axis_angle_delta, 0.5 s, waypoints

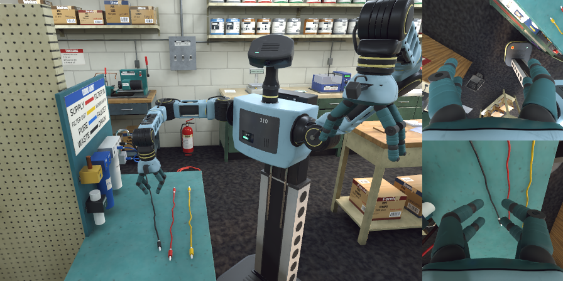R 470 -223 162, -6 4 -100, -74 67 7, 28, tips 19 -22 131, 19 23 131, -19 22 131, -19 -22 131. L 349 450 529, 0 0 -100, 0 -100 0, 112, tips 19 66 131, 19 -66 131, -19 -66 131, -19 66 131. Base. Camera 896 636 724, -61 -71 -36, -76 65 0

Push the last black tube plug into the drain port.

right position: 5.0 11.1 -5.9; rotation: -0.16 -0.29 0.94 12.8; gripper: 2.8; thumb: 0.0 0.0 0.0; index: 0.0 0.0 0.0; middle: 0.0 0.0 0.0; ring: 0.0 0.0 0.0
left position: 0.0 0.1 0.0; rotation: -0.85 -0.51 0.12 0.1
base: 0.0 0.0 0.0
